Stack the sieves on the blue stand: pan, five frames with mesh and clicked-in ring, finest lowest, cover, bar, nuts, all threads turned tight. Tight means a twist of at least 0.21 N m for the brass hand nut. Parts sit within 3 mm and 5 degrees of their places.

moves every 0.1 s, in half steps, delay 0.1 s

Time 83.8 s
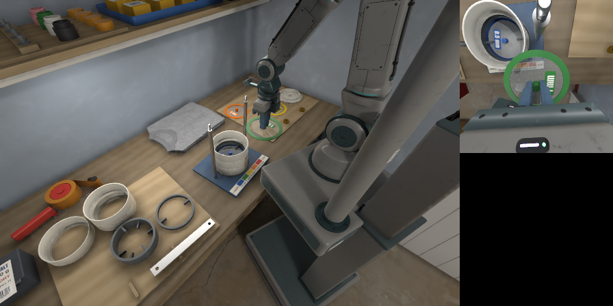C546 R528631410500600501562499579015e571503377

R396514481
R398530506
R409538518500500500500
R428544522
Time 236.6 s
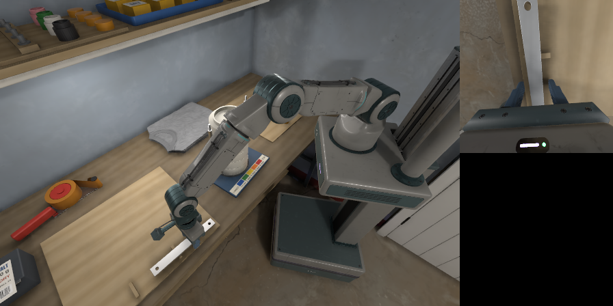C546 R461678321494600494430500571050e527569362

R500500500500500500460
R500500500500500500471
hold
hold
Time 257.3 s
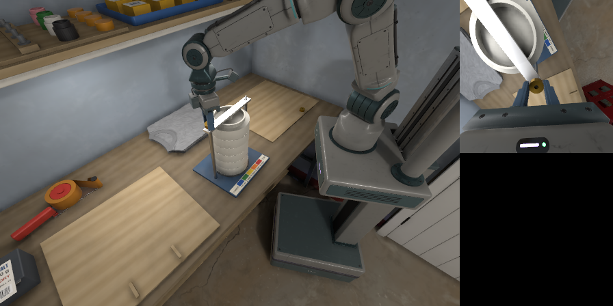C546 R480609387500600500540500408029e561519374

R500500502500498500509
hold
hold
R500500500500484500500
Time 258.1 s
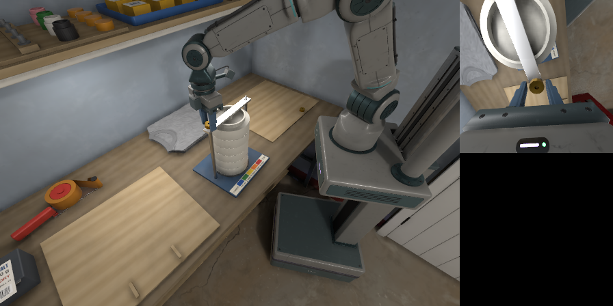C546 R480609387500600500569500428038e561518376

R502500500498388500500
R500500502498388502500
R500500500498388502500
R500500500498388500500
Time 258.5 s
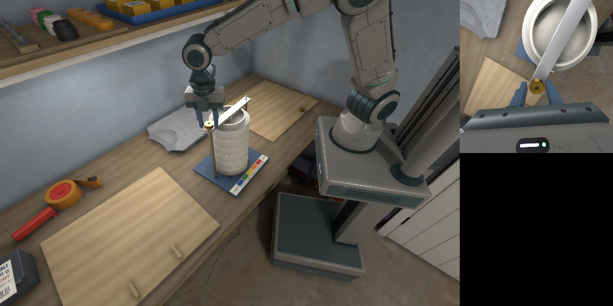C546 R480609388500600500600500497038e561517382

R500500500500388500500
R500500500500388502500
R502500498498388502500
R502500500498388500500
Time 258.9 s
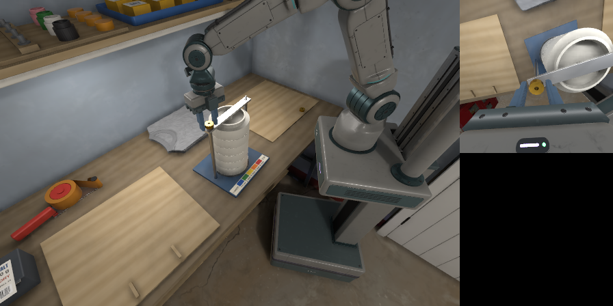C546 R480609387500600500572500569038e561516387

R500500500500386500500
R500500500500386500500
R500500500500388500500
R500500502498388500500
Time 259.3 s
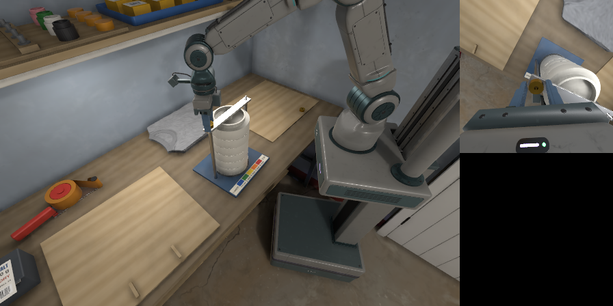C546 R480609387500600500502500600038e561516392

R500500500498388500500
R500500500500388500500
R500500500500388502500
R500500500498388502500
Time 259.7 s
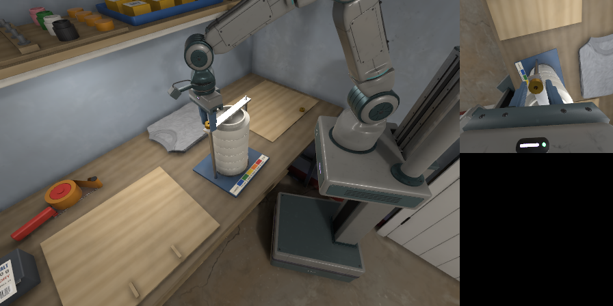C546 R480609387500600500431500572038e560516397

R502500500498388500500
R502500500500388500500
R500500500500388500500
R500500500498388500500
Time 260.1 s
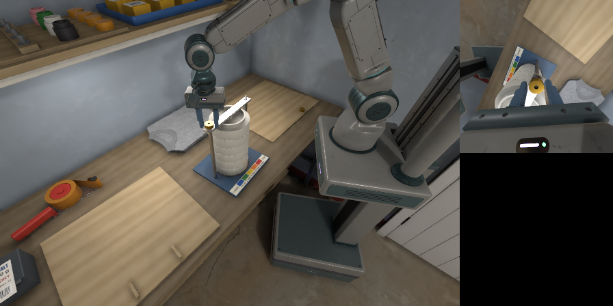C546 R480610387500600500400500502038e560516401

R500502500498388500500
R500502500498388502500e498504518
R500500500500388502500
R500498500500404500500
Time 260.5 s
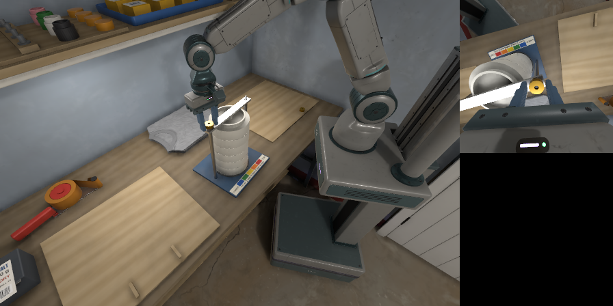C546 R480610387500600500428500431038e559517406

R500500500500444500500
hold
hold
R500500500500502500462
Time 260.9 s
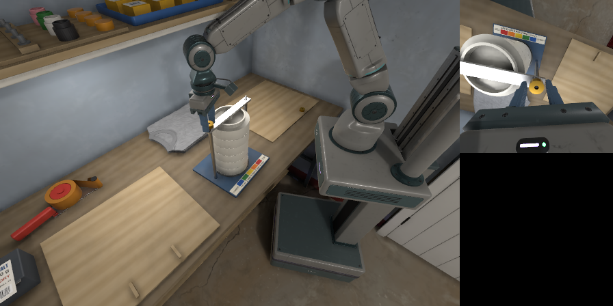C546 R480610387500600500465500406038e559518409

R500500502
hold
hold
R500500502500516500500
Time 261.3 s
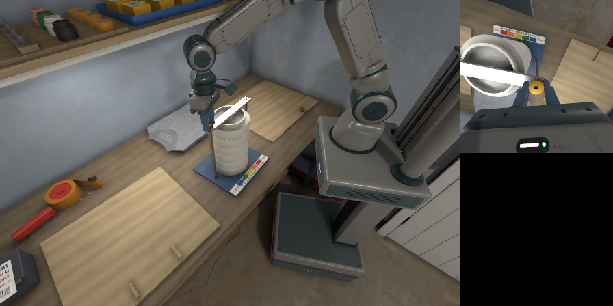C546 R480610387500600500464500407029e559518408

R500500502500556500500
R500500502500592500500
R500500500500610500500
R500500500502612500500
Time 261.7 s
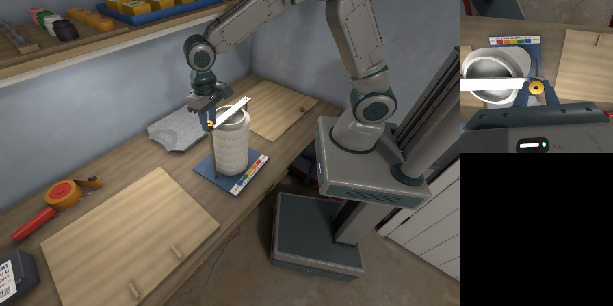C546 R480610387500600500435500424029e559517406

R500500500502612498500
R500500500500612498500
R500500502500612498500
R500500502502612498500
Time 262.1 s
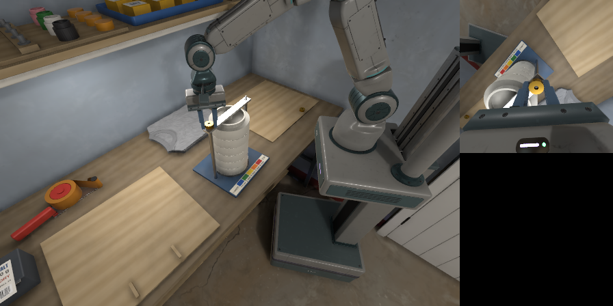C546 R480610387500600500400500492029e560516402

R500500502502614498500
R500500502502614498500
R500500502500612500500
R500500502500612500500
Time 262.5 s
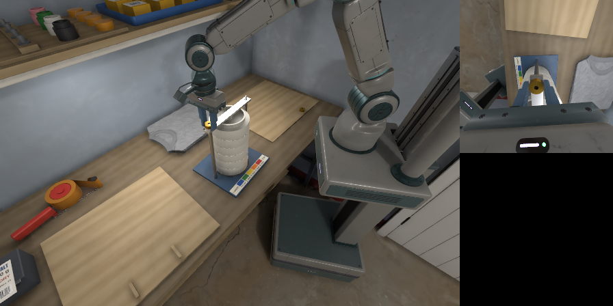C546 R480610387500600500424500565029e560516397

R500500502500612498500
R500500502500612498500
R500500502502612498500
R498500502502612500500
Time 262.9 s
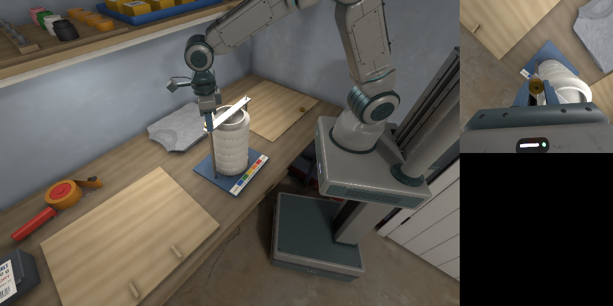C546 R480610387500600500492500600029e561516392

R498500502502612500500
R498500502502612500500
R500500502502612498500
R500500502502614498500
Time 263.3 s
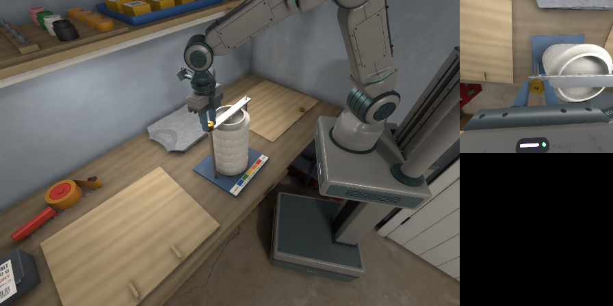C546 R480610387500600500565500576029e561516388

R500500502502614498500
R500502502502612498500
R500502502502612498500e498506467
R500502502502612498500
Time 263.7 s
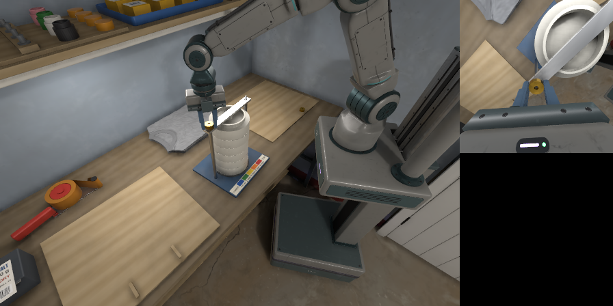C546 R480610387500600500600500508029e561517383

R500502502502612498500
R500502502500612498500
R500502502500612498500
R500502502500596498500
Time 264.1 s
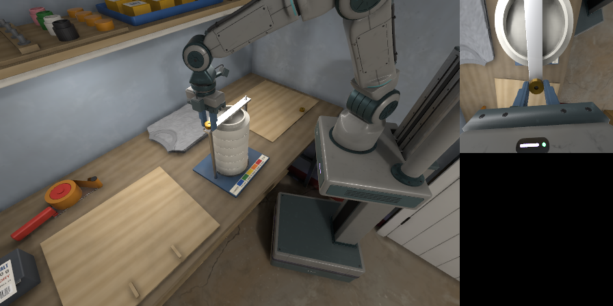C546 R480610387500600500576500435029e561518377

R500502502500556500500
R500500502500520500500
hold
hold
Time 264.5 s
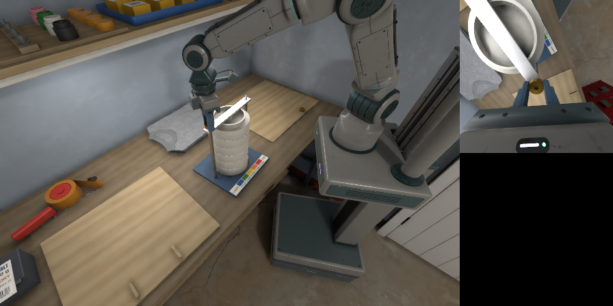C546 R480610387500600500541500409029e561519374

R500500502500498500510
R500500502500498500509
hold
R500500498500500500500
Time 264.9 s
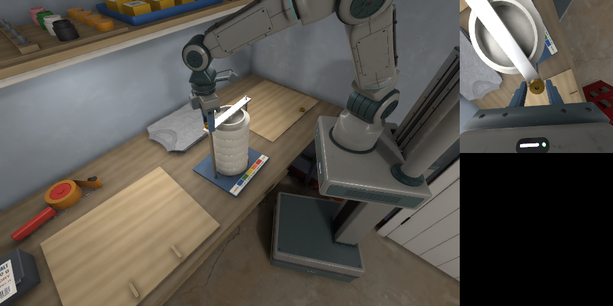C546 R480610388500600500541500409038e561519374

R500500498500484500500
R500500500500444500500
R500500502500408500500
R500500502500390500500
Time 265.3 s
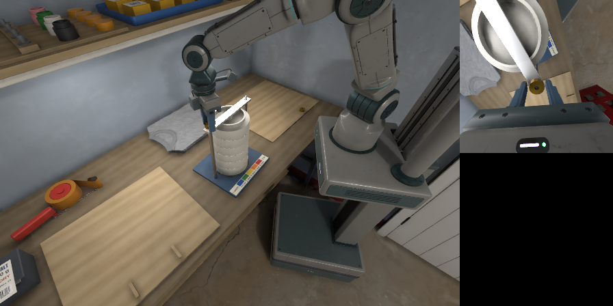C546 R480610387500600500555500416038e561519375

R500500500498388502500
R500500498498388502500
R500498500498388500500
R500498500500388500500
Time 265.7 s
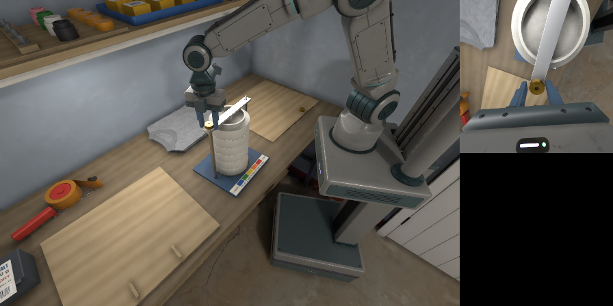C546 R480610387500600500598500478038e561517381

R500500500500388500500
R502500500498388500500
R502500500498388500500
R500500500498388500500
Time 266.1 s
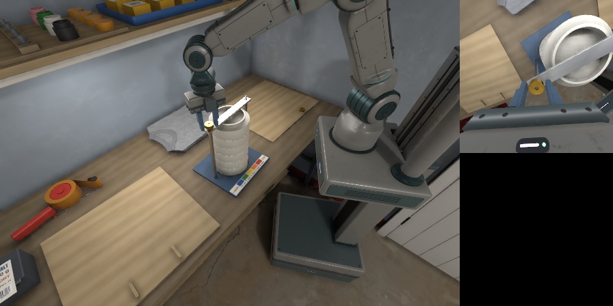C546 R480610387500600500584500554038e561516386

R500500500500388502500
R500498500498388502500
R500498500498388500500
R500500500500388500500
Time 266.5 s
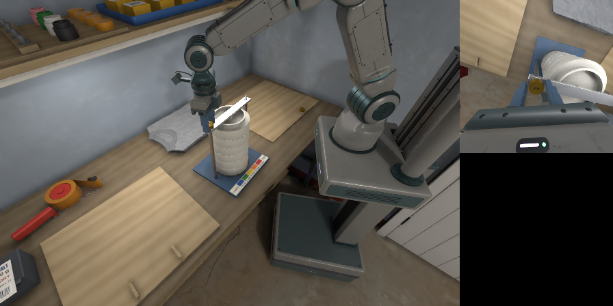C546 R480610387500600500522500598038e561516391

R500500500500388500500
R502500500500388500500
R500500502498388500500
R500500500498388500500
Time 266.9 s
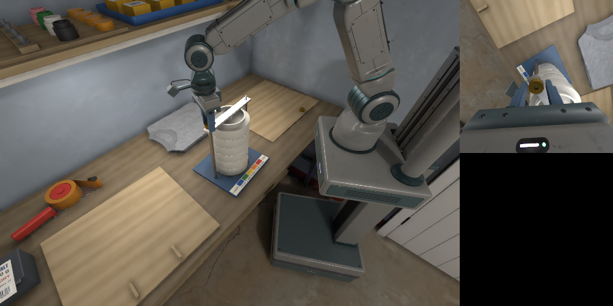C546 R480610387500600500447500585038e560516396

R500498500498388502500
R502498500500386502500e500500516
R500500500500388500500
R500500498500388500500
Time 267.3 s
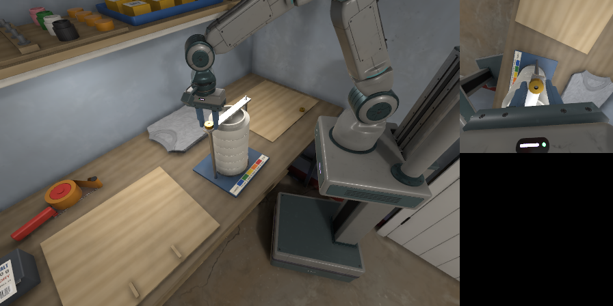C546 R480610387500600500402500522038e560516400

R500500500498388500500
R502500500498388500500
R500500502498388500500
R498500500498388502500
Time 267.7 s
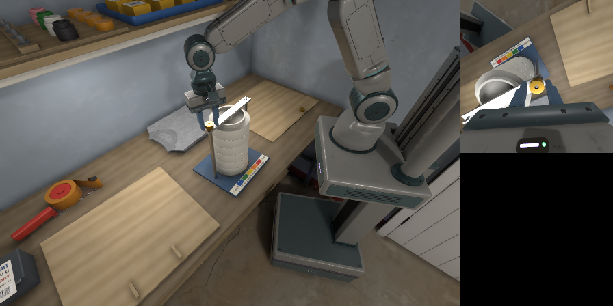C546 R480610387500600500416500446038e559517405

R500500500498404502500
R502500500500444500500
hold
R498500500500498500500
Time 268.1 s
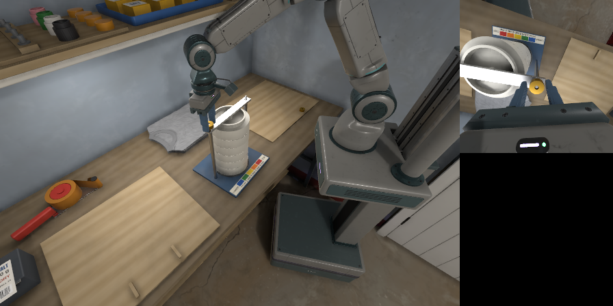C546 R480610387500600500464500407038e559518409

R500500500500500500462
hold
hold
hold
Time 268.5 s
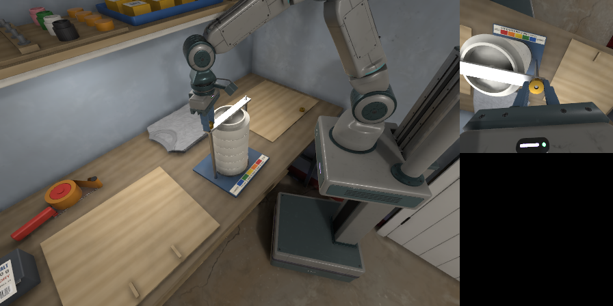C546 R480610387500600500465500406029e558518409

R502500500500518500500
R502500500500558500500
R502500500500594500500
R502500500502610500500
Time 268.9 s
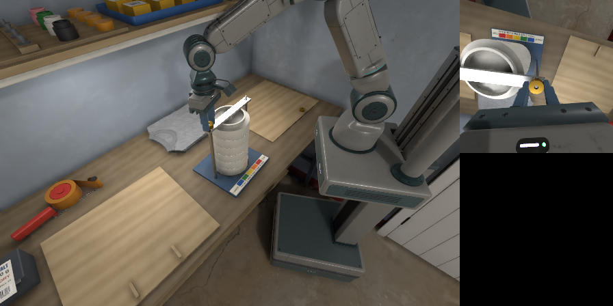C546 R480610387500600500450500413029e559518408

R500500500502612500500
R500500500500612498500
R500500500500612498500
R500500500502612498500
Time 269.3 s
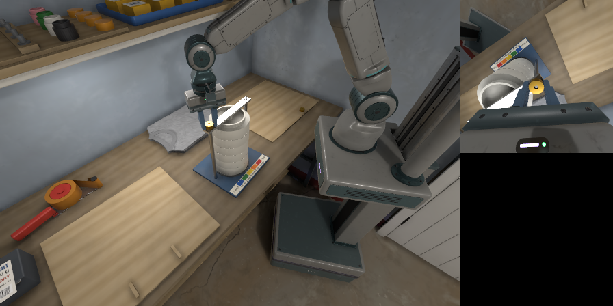C546 R480610387500600500404500473029e559517403

R500500500502612498500
R500500500502612498500
R500500500500614500500
R500500500500614500500
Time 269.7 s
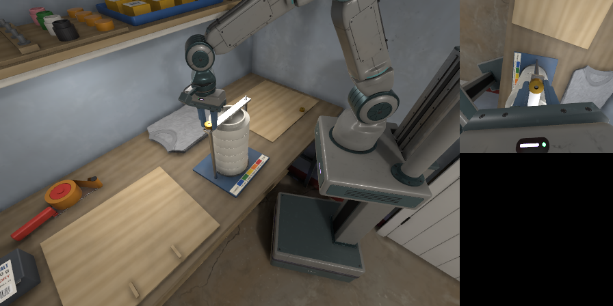C546 R480610387500600500412500548029e560516398

R500500500500612500500
R498500500500612498500
R498500500502612498500
R498500500502612500500
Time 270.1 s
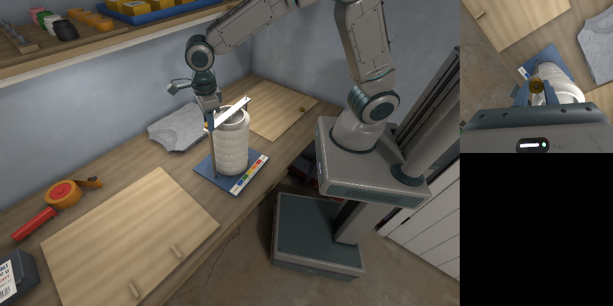C546 R480610387500600500473500596029e560516394

R498500502502612500500
R498500502502612500500
R498500502502612500500e502502470
R500500502502612500500
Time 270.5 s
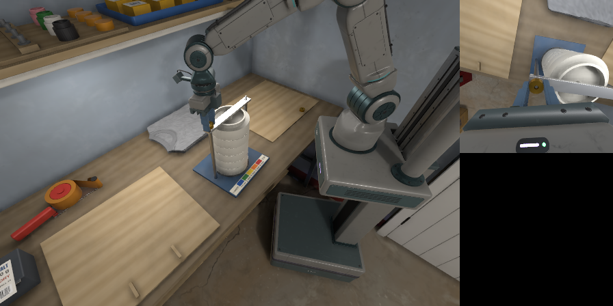C546 R480610387500600500549500587028e561516389

R500500502502612500500
R500500502500612498500
R500500502500614498500
R500500502502614498500
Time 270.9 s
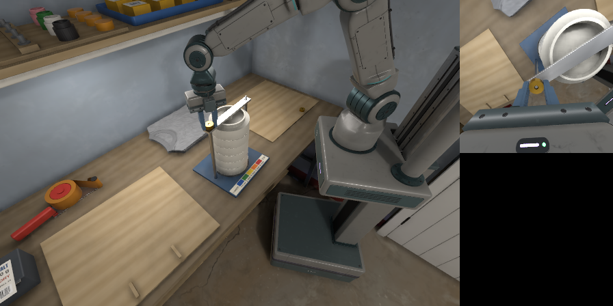C546 R480610387500600500596500528028e561516384

R500502502502612498500
R500502502502612498500
R500502502500612498500
R500502502500612498500
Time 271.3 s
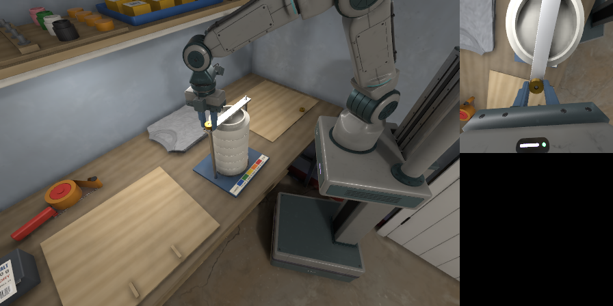C546 R480610387500600500587500451028e561518379

R500502502502596500500
R500502502502556500500
R500500502500520500500
hold
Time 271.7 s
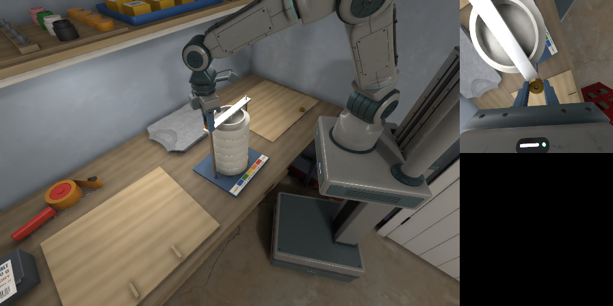C546 R480610387500600500542500409028e561519374

hold
R500500502500498500510
hold
hold
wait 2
